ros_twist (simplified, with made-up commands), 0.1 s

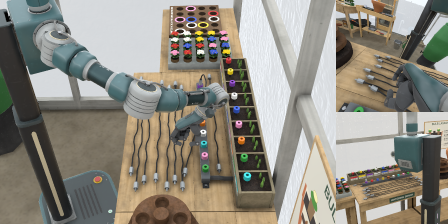R 402 -418 88, -17 -31 -93, -86 50 -2, 15, tips 18 26 106, 17 68 108, 7 43 75, -10 40 66, -21 40 59. Base. Camera -40 -1353 1192, 28 69 -67, 92 -40 -3

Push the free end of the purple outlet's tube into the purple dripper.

twist: {linear: {x: -0.033, y: -0.061, z: -0.138}, angular: {x: 0.00, y: 0.00, z: 0.00}}
gripper: {position: 0.015}
thumb: {thumb_x: 0.000, thumb_y: 0.000, thumb_z: 0.000}
index: {index_x: 0.000, index_y: 0.000, index_z: 0.000}
middle: {middle_x: 0.000, middle_y: 0.000, middle_z: 0.000}
ring: {ring_x: 0.000, ring_y: 0.000, ring_z: 0.000}
little: {little_x: 0.000, little_y: 0.000, little_z: 0.000}
cmd_vel: {linear: {x: 0.000, y: 0.000}, angular: {z: 0.00}}
